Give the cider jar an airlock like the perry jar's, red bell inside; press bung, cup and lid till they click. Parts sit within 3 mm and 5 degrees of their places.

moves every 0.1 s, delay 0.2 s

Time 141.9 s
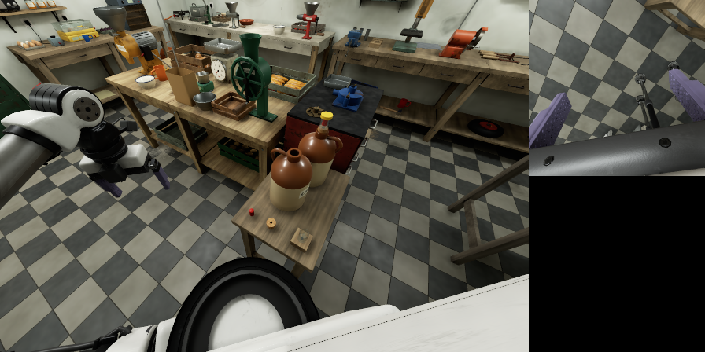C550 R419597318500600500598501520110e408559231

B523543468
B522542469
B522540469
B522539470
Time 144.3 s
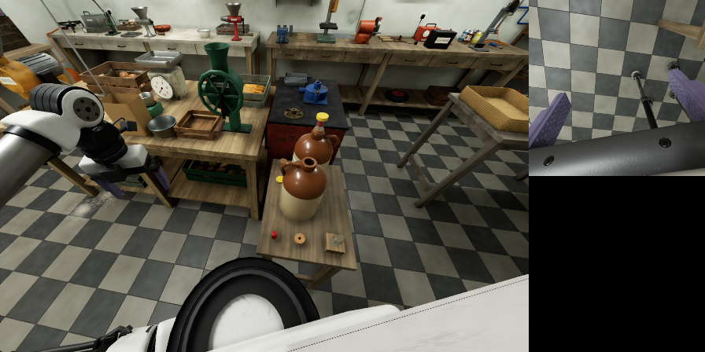C550 R419597318500600500598500520110e408560231

B501503498
hold
hold
hold
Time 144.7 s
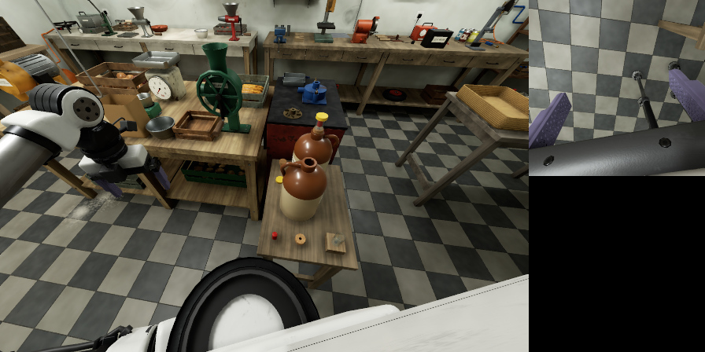C550 R419597318500600500598501520110e408560231

hold
R507504500500501500460
R515509500500501500460
R527516500500502500460
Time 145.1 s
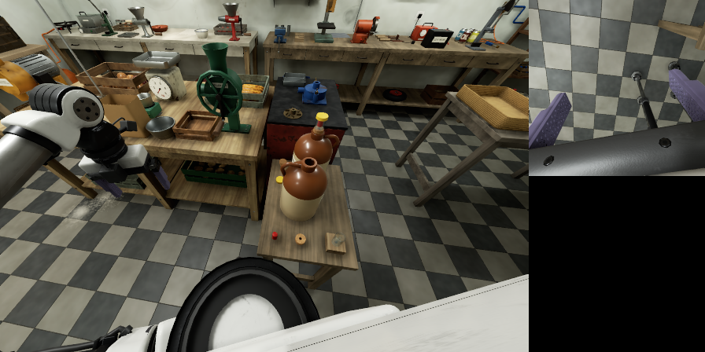C550 R419597318500600500598501520110e408560231

R536521500500504500500
R543525499500506500500
R546526499500506499462
R547526500500507499500
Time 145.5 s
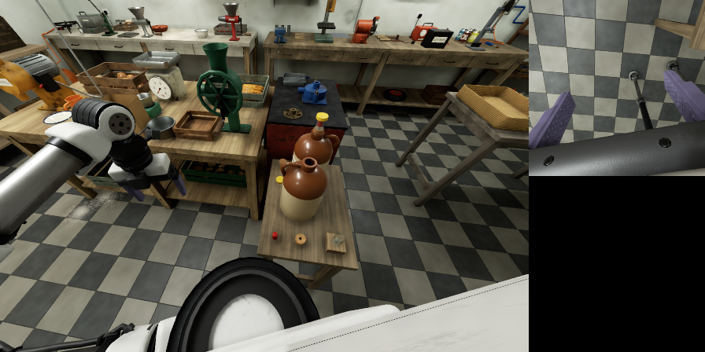C550 R429603318499600500599501516100e407562232

R547527501500507500500
R547527501500508500500
R547527500500509500500
R547527500500509499500
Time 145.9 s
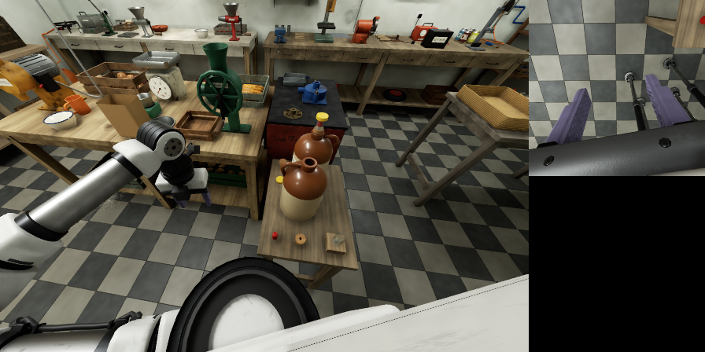C550 R452616318499600500600501505062e406565239

R547527500500509499500
R547526500500509499500
R547526500500509500500
R547526500500509500500
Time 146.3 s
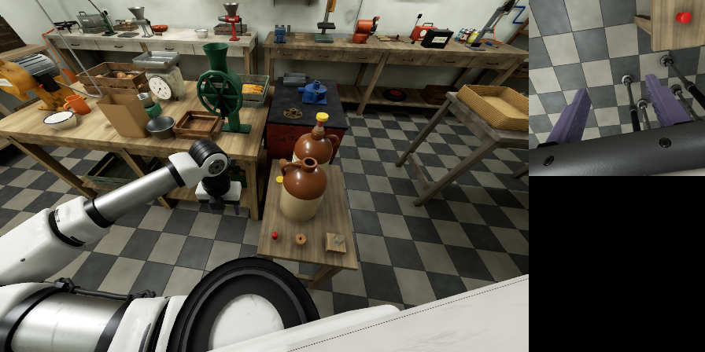C550 R469626317499600500600501493062e406569254

R547526500500510499500
R547526499500510499500
R547526499500509500500
R547527499500508500500
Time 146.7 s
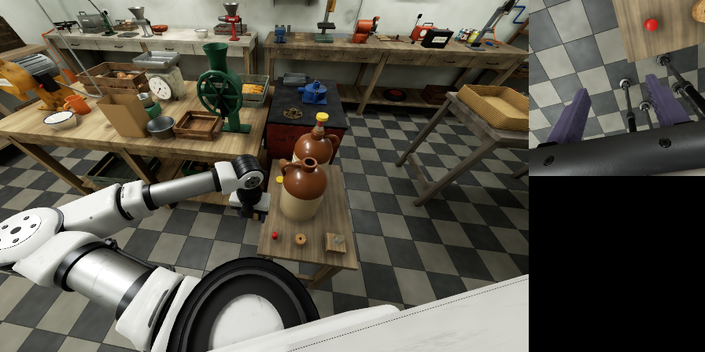C550 R492639317500600500597500478062e410573275

R547527499501508499500
R546528498501508499500e535525547
R545529499500508500500e537528544
R544531499500507500500
